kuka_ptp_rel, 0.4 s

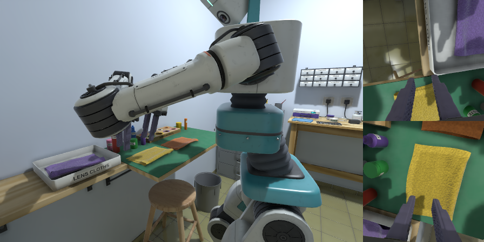R joints 97 27 -106 107 81 -69 8, 463 -57 96, 21 9 -97, -94 28 -18, 32. L joints 67 26 -67 96 65 -95 -43, 501 77 96, 15 -10 -98, 95 -27 17, 32. Torso joints 327. Base. Camera 71 628 336, 31 -93 -21, -95 -31 -1

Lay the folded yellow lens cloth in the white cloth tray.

R: PTP_REL {A1 -1.39, A2 6.91, A3 -2.76, A4 10.59, A5 -3.31, A6 0.44, A7 3.47}
L: PTP_REL {A1 -3.62, A2 -2.86, A3 -2.50, A4 6.36, A5 -2.07, A6 -1.51, A7 9.57}
SET_torso({t1 -1.5})
